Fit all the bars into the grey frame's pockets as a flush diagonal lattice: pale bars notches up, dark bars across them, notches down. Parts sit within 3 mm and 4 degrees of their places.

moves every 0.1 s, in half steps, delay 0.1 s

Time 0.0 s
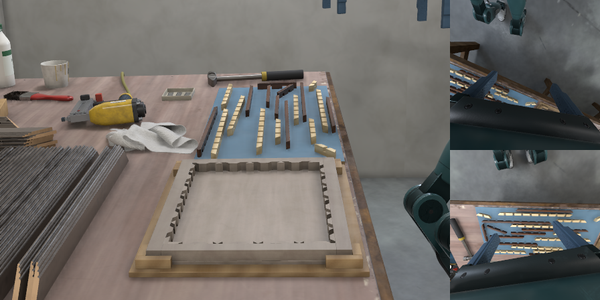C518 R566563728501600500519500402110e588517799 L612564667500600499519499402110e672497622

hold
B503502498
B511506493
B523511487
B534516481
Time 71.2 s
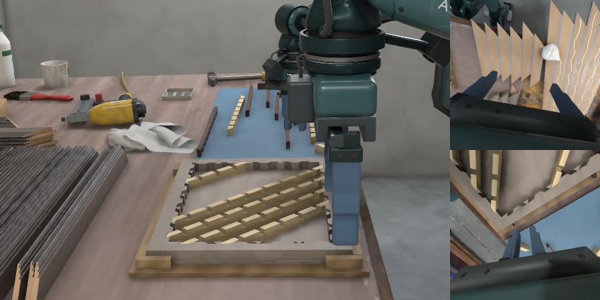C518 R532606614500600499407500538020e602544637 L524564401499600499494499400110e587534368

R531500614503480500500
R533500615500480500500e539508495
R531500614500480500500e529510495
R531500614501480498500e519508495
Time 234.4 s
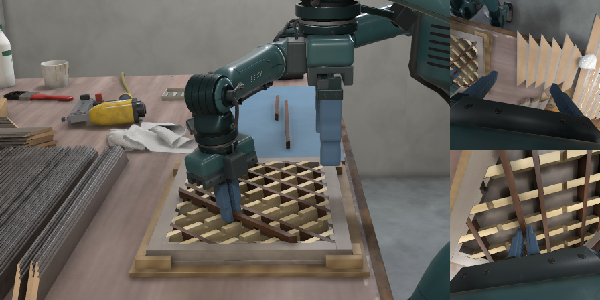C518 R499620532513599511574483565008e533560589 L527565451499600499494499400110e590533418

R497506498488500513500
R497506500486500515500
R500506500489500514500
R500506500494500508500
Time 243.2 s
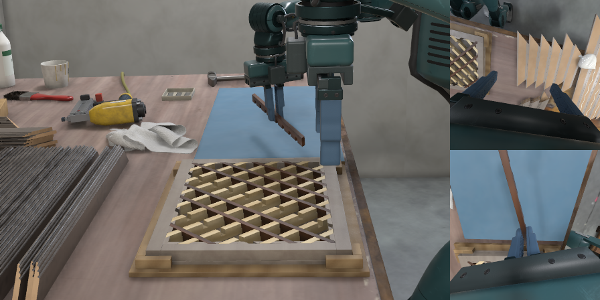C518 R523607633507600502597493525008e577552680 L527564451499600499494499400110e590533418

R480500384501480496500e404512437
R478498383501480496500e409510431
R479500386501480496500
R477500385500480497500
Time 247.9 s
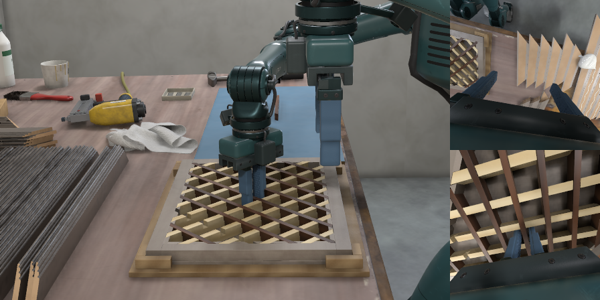C518 R509624555501600499575500566017e534565626 L527564451499600499494499400110e590533418

R500472500
R503448512500502500500
R508426536500506500503
R511428568500510500500
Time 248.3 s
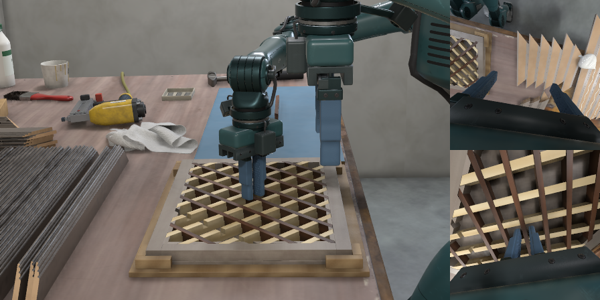C518 R509618556501600499576500566017e534562627 L527564451499600499494499400110e590533418

R515452599500512500500
R518478619500516500500
R520492623500518500500
R521500624501516498500
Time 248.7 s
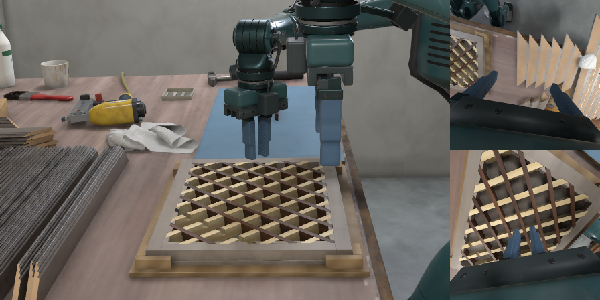C518 R512606575500600499581501558020e540557646 L527564451499600499494499400110e590533418

R520502626501516498500
R518502625501516498500
R520502626501516498500e588478579
R521500624500518500500
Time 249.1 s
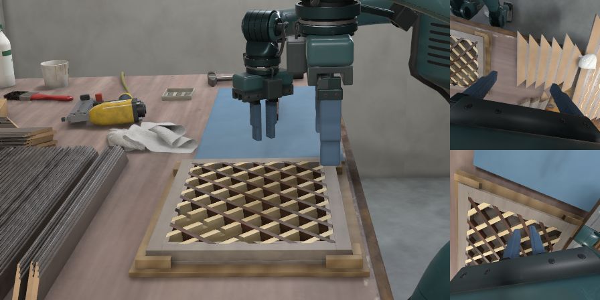C518 R516606603500600499588500547020e556556666 L527564451499600499494499400110e590533418

R520500623500518500500
R520502623501516498500
R518502625501516498500
R518500625502516501500
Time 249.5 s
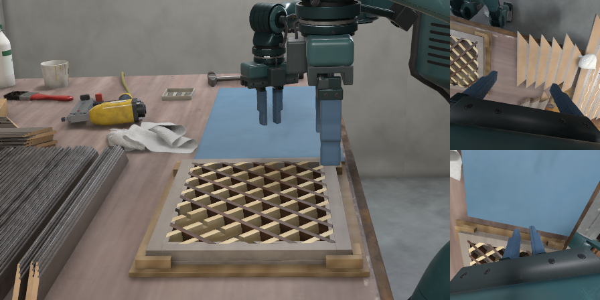C518 R520607630500600499593500536020e577551680 L527564451499600499494499400110e590533418

R520500626502518501500
R521500624501518498500
R520500623501516498500
R520500623500516500500
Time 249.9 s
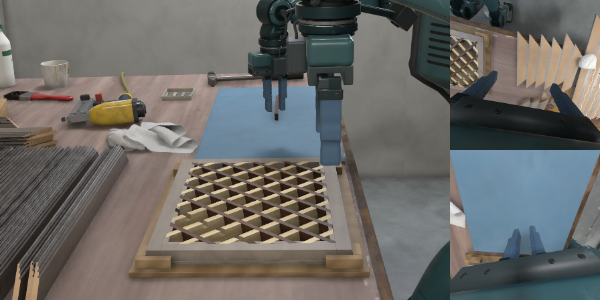C518 R524607657500600499597500523020e594547685 L527564451499600499494499400110e590533418

R520500623500516500500
R520500626500518500500
R520500623502518501500
R520500623503516500500
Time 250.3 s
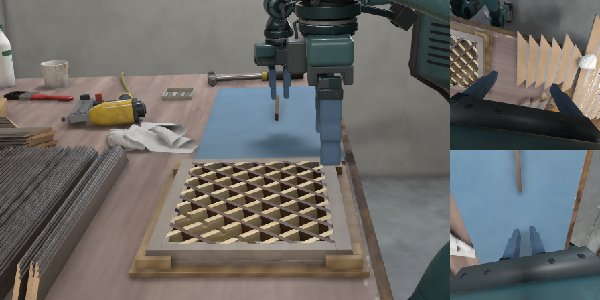C518 R528607684500600498599500511020e603545686 L527564451499600499494499400110e590533418

R520502623501516498500
R519504615500516500500
R515504602502514501500
R512504580503510500500
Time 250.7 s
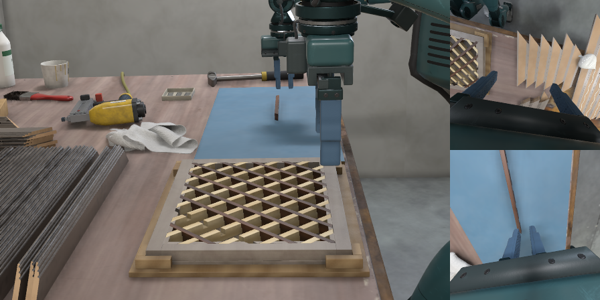C518 R532607711500600499600500498020e603545686 L527564451499600499494499400110e590533418

R507506550503508500500
R502510527
R500518510
R497520500500500500500
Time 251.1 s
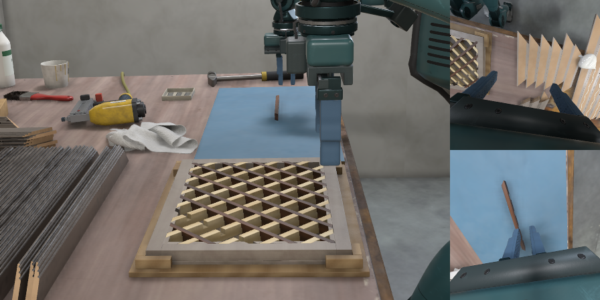C518 R534608723500600500600500492020e599546686 L527564451499600499494499400110e590533418

R498518499
R500512500
R500506500
R500504500
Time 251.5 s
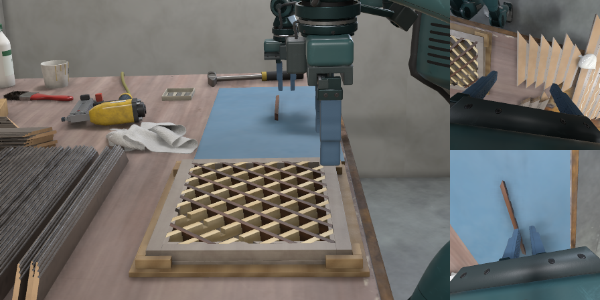C518 R534612724500600500600500492020e598547686 L527564451499600499494499400110e590533418

hold
hold
hold
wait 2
R482506501
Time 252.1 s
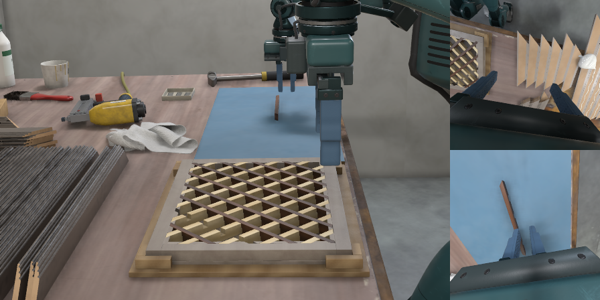C518 R534613724500600500600500492020e598547686 L527564451499600499494499400110e590533418

R465514503500500497500e456506492
R466526502e452512491
R479532501e470512493
R494540501
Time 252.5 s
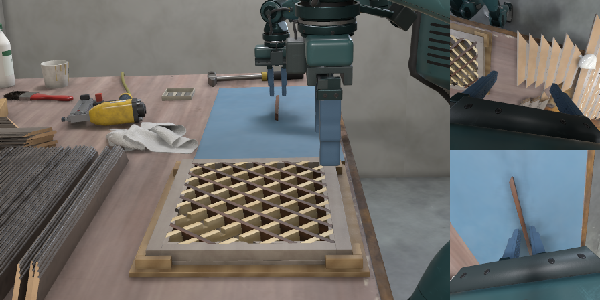C518 R528617724501600499600499492020e591549684 L527565451499600499494499400110e590533418

R497536500
R500528500
R500518500
hold
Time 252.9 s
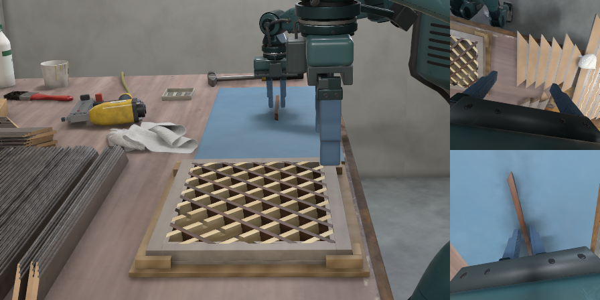C518 R528624724501600499600499492020e588551683 L527564451499600499494499400110e590533418

R500502500
hold
R500500500500498500480
hold
R500500500500500500500
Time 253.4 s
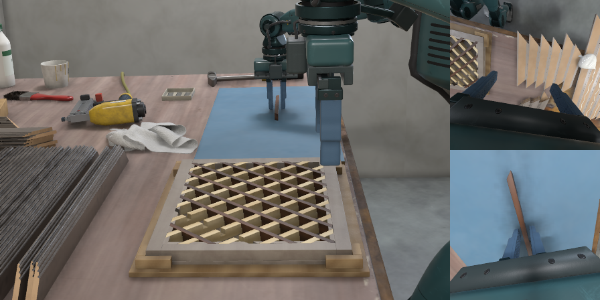C518 R528624724501600499600499493019e588552683 L527564451499600499494499400110e590533418

hold
hold
hold
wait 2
R500482500
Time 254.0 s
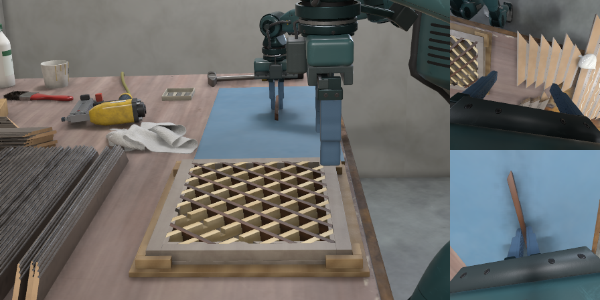C518 R528624724501600499600499493008e588552683 L527564451499600499494499400110e590533418

R500458497
R496430482500498500500
R493414460500496500500
R485430424500490497500
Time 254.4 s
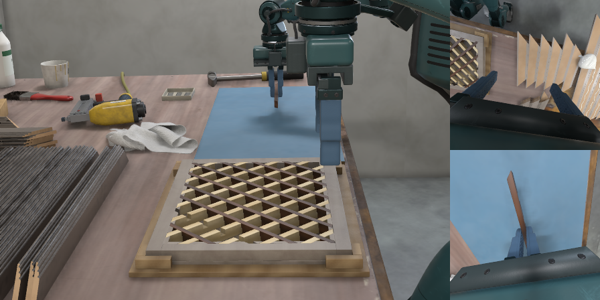C518 R527613721501600500600499494008e591549684 L527564451499600499494499400110e590533418

R480458394500486497500
R475482381500486497500
R474494375498484496500
R473500374498484496500
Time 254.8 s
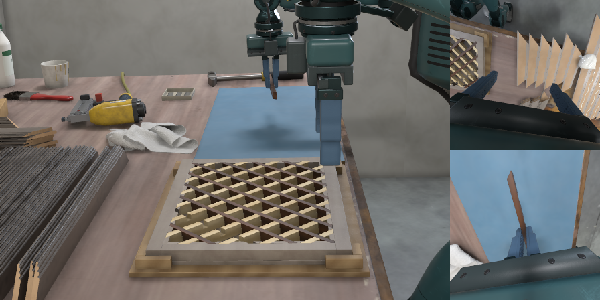C518 R523605699503600501600497504008e596546685 L527564451499600499494499400110e590533418

R473500374498484496500
R474502372498484496500
R476502373500484497500
R474502375500484497500e444506485
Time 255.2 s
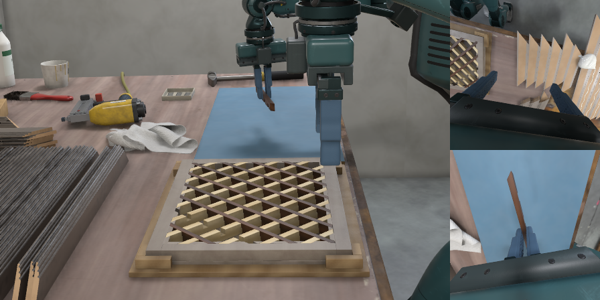C518 R518605671505600501599494516008e590548684 L527564451499600499494499400110e590533418

R474500375501484496500e431504478
R474498375501484496500
R474500375500484497500
R474500375500484497500
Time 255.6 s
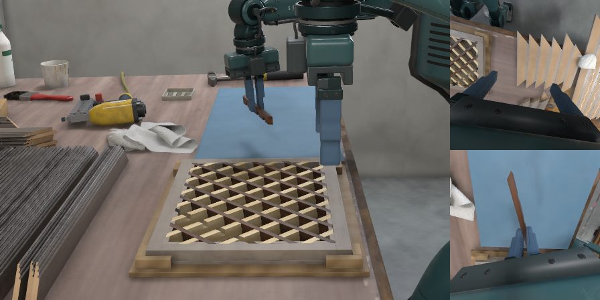C518 R512605644508600503596491528008e576550680 L527564451499600499494499400110e590533418

R474500375500486497500
R473500377500486497500
R473500377501484498500
R476500376501484498500
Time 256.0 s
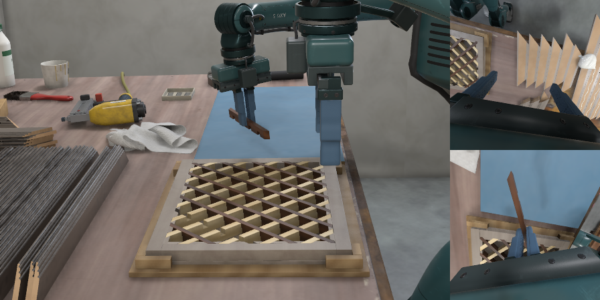C518 R507605616510599504592489538008e558553668 L527564451499600499494499400110e590533418

R476500376501484498500
R476500376501484498500e430496407
R474500375501484498500
R474498375500484497500
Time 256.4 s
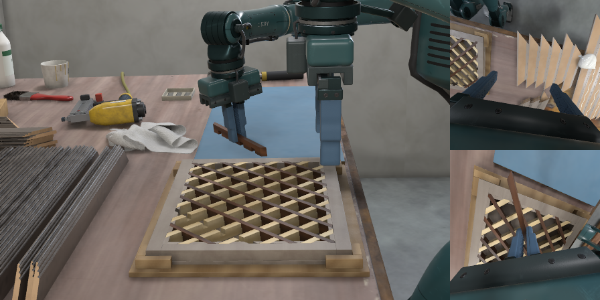C518 R502605589511599507586487549008e541554649 L527564451499600499494499400110e590533418

R475498378500484497500
R475500378501484498500
R475500378503486500500
R476500389501486498500
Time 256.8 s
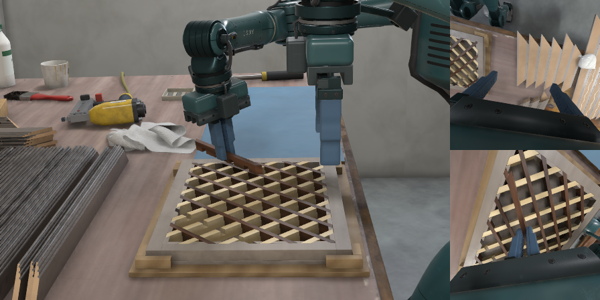C518 R496604562513599509579484559008e531553624 L527564451499600499494499400110e590533418

R480500407500488500500
R485500434500492500500
R490500460500494500500
R495500484
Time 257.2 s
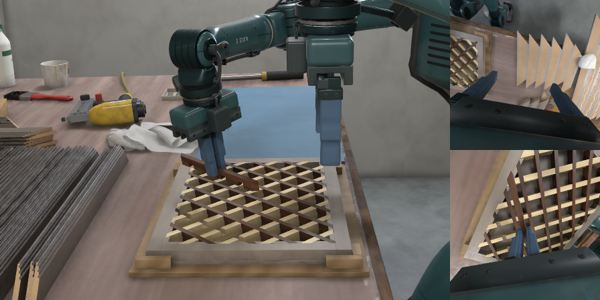C518 R493604544513598512574482564008e530551600 L527564451499600499494499400110e590533418

hold
hold
B500501500
B500505500
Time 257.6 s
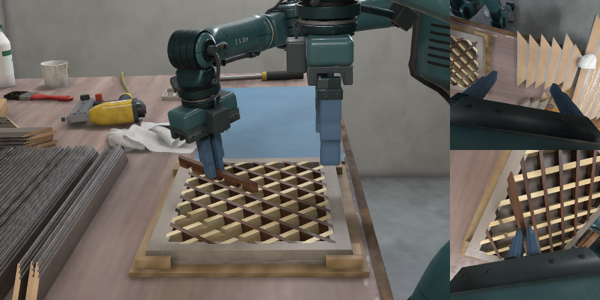C518 R493604543513599511574483565008e530550597 L527564451499600499494499400110e590533418

B500512500
B500520500
B500526500
B500529500
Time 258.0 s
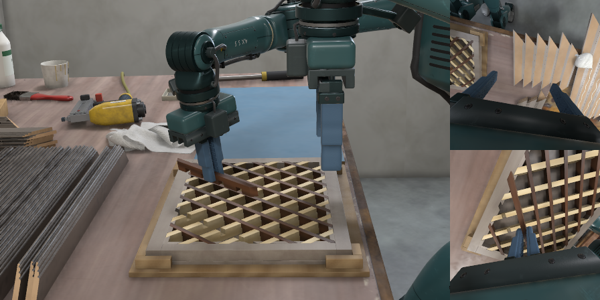C518 R492604537513599511574483565008e530550593 L526564445499600499494499400110e590533413

B500528500
B500524500
B500517500
B500508500
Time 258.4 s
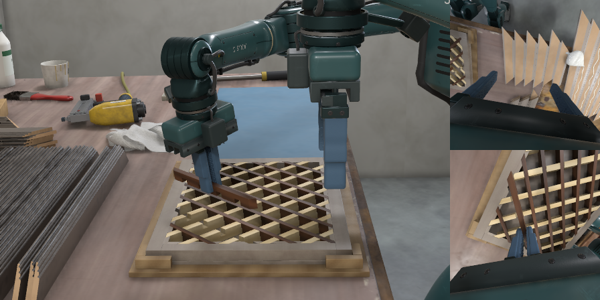C518 R491604525513598512574483565008e529550581 L526565433499600499494499400110e589533401

hold
hold
hold
hold
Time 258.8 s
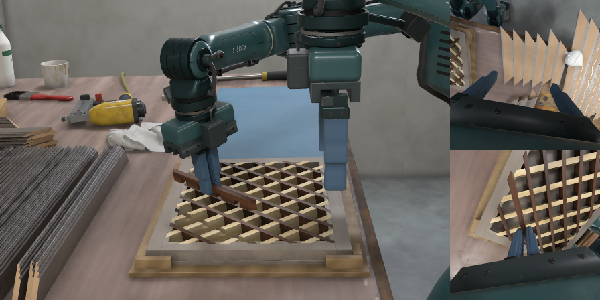C518 R491604525513599511574483565008e529550579 L526564432499600499494499400110e589533399

hold
hold
R500510503
R500520503
R499528504
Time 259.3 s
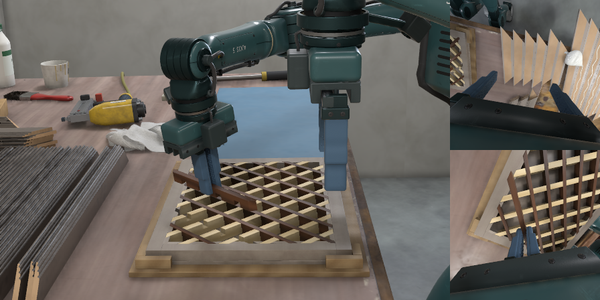C518 R491605524513599511574483565008e529551579 L526564432499600499494499400110e589533399

R499530504
R499530504
R500526503
R500520500
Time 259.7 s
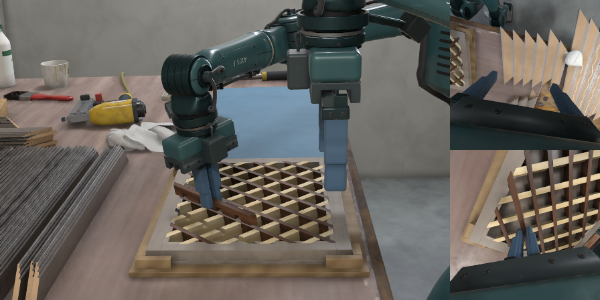C518 R491611525513599511574483565008e529554579 L526564432499600499494499400110e589533399

R501514498
R501508498
R500504500
hold
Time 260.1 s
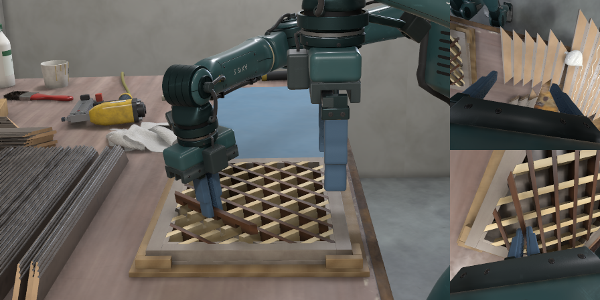C518 R492615525513599511574483565008e529556579 L526564432499600499494499400110e589533399

hold
R500500500
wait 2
R501514498
R500526497500500497500
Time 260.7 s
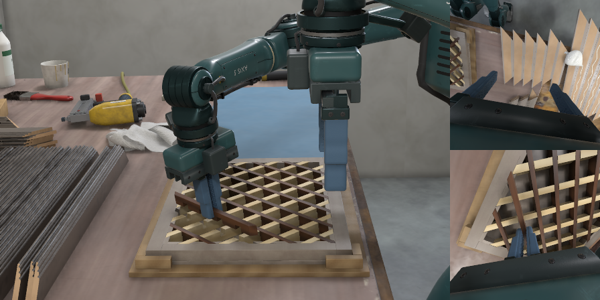C518 R492616525513599511574483565008e530556579 L526564432499600499494499400110e589533399

R500524497
R500516500
R498516499
R497516498
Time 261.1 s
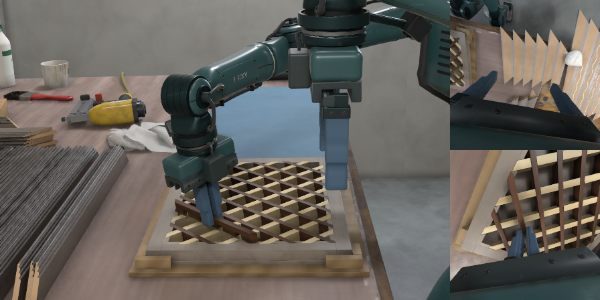C518 R491618525514598511574482565008e530557578 L526564432499600499494499400110e589533399

R494518495498500503500
R494518495494500508500
R497510498490500513500
R497510498486500515500
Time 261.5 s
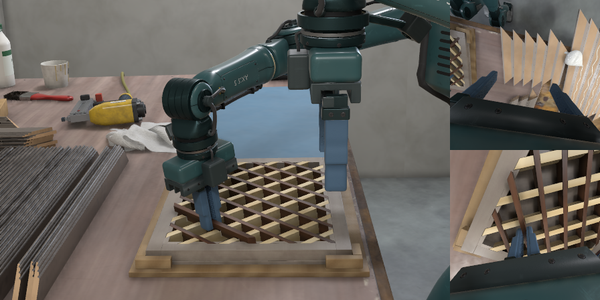C518 R491620525510599508575488565008e530559581 L526564432499600499494499400110e589533399

R497510498486500515500
R498508499488500513500
R500508500493500510500
R500510500498500503500
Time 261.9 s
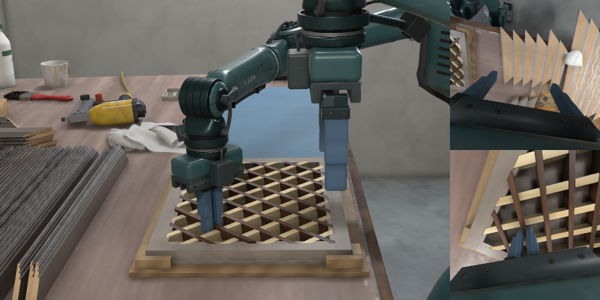C518 R491622525501600500575499566008e530560589 L526564432499600499494499400110e589533399

R500510500
R500510500
hold
hold
R500504500
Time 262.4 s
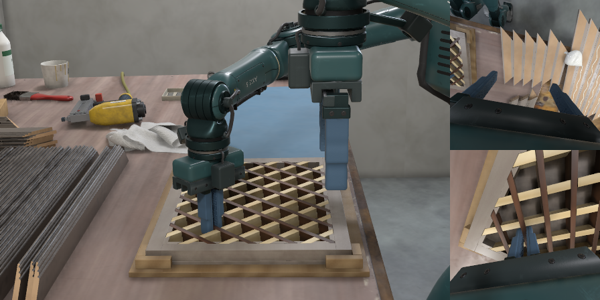C518 R491623525501600500575500566008e530561589 L526564432499600499494499400110e589533399

R500498500
R501498498
R502500497
R500502497501500498500
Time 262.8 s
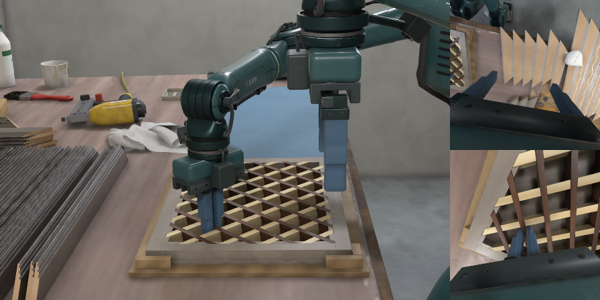C518 R491622525501600500575499566008e530561589 L526564432499600499494499400110e589533399

R497502498502500497500
R497502500500500500500
R498504503498500503500
R500504503496500505500
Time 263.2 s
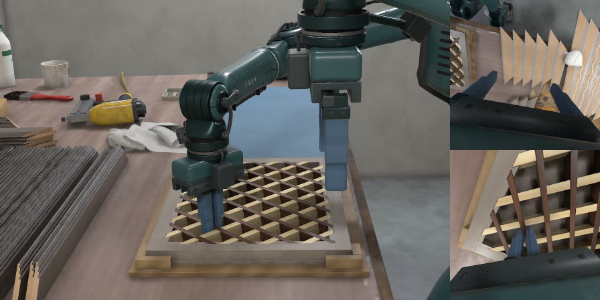C518 R491623525501600501575499566008e530561588 L526564432499600499494499400110e589533399

R503506502496500505500
R502508501499500502500
R500510500502500497500
hold
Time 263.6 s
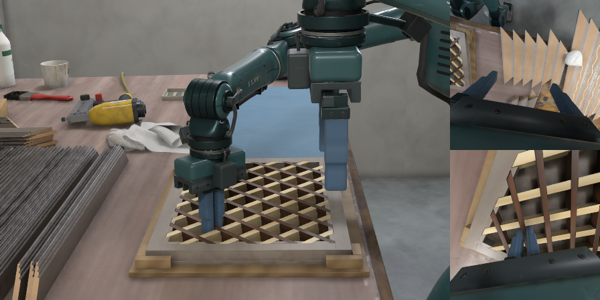C518 R491623525499600499575501566008e530561590 L526564432499600499494499400110e589533399

hold
R500510500501500498510
R500510500501500498509
hold
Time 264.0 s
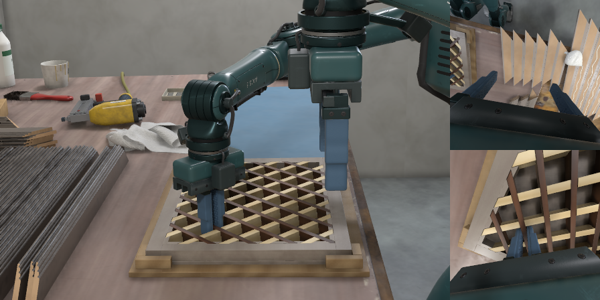C518 R491623525501600500575499566015e530561589 L526564432499600499494499400110e589533399

hold
R500496500
R500482500
R499458502
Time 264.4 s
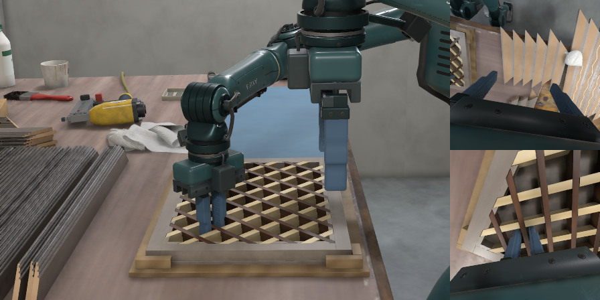C518 R491623524501600500575499566017e530561588 L526564432499600499494499400110e589533399

R498422503
R494398508
R478412526
R465446543500500500500
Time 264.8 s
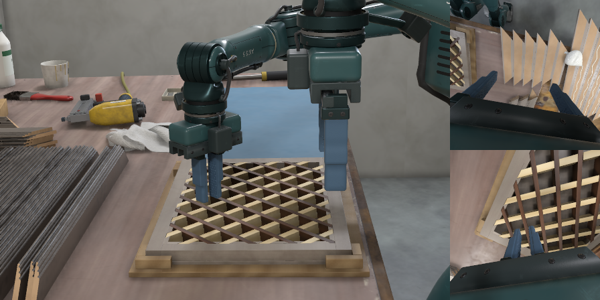C518 R490606526500600500575500566017e528554590 L526564432499600499494499400110e589533399

R467482540
R478504526
R489518512
R496522505
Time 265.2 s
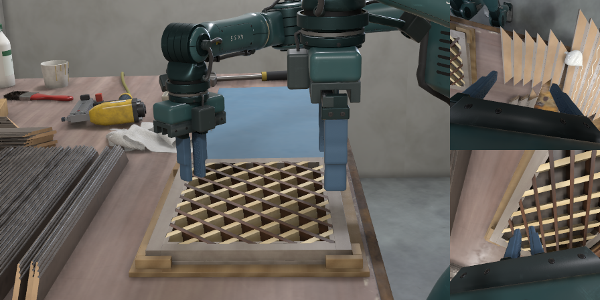C518 R484602533501600500575500566017e528550594 L526564432499600499494499400110e589533399

R500520500
R500514500
R500508500
R500506500
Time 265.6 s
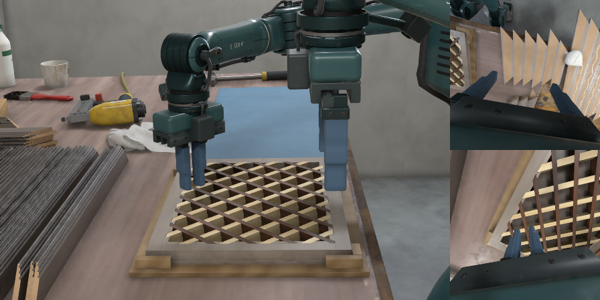C518 R483606533501600500575500566017e528552594 L526564432499600499494499400110e589533399

hold
hold
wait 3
R519514479
R534530458499500502500
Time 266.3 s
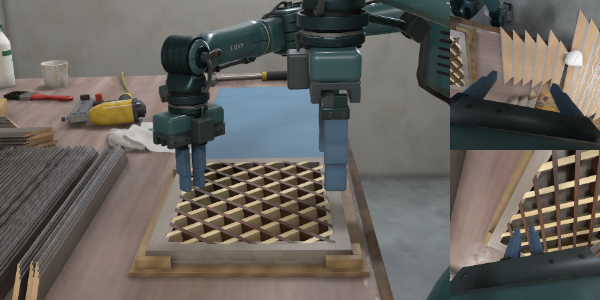C518 R483607533501600500575500566017e528552594 L526564432499600499494499400110e589533399

R535532457
R528526466
R517524481
R505524494
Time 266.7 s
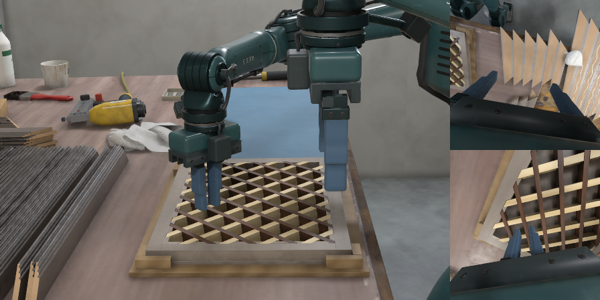C518 R490613525500600500575500566017e529556590 L526564432499600499494499400110e589533399

R500526500
R500528500
R500524500
R500518500
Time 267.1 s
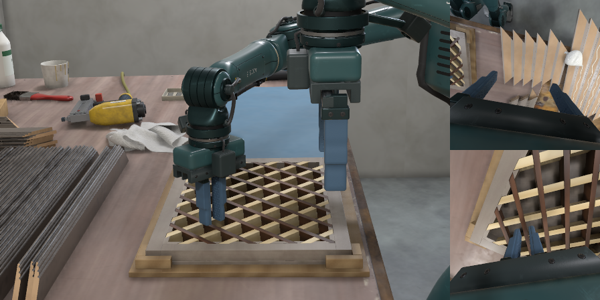C518 R491619524500600500575500566017e529559590 L526564432499600499494499400110e589533399

R500510500
hold
hold
R500500500500500500483
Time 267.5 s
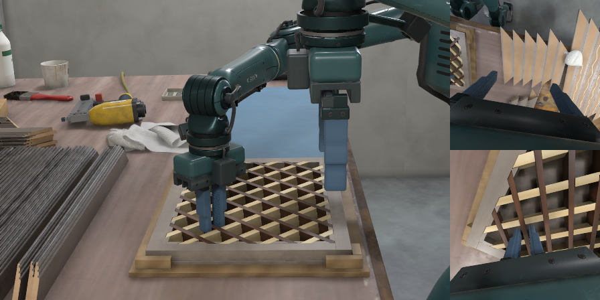C518 R491621524500600499575500566017e529560589 L526564432499600499494499400110e589533399

hold
hold
hold
hold
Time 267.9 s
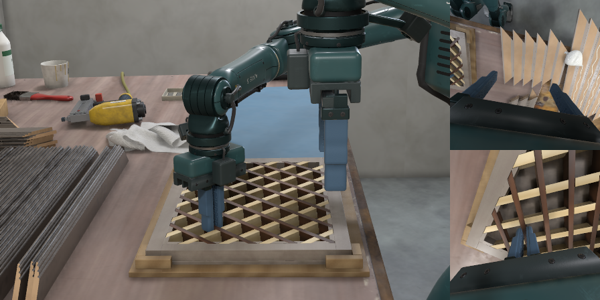C518 R491621524500600499575500566008e529560589 L526564432499600499494499400110e589533399

hold
R500492500
R500486500501500498500
R499482502508500493500
R500482503514500485500
R502482501516500482500
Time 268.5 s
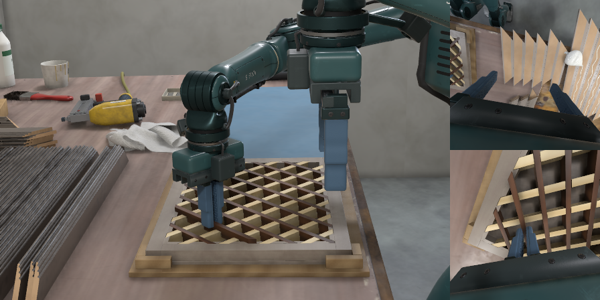C518 R491619525502600502575497566008e529558588 L526564432499600499494499400110e589533399

R503484502515500484500
R503490502510500490500
hold
hold
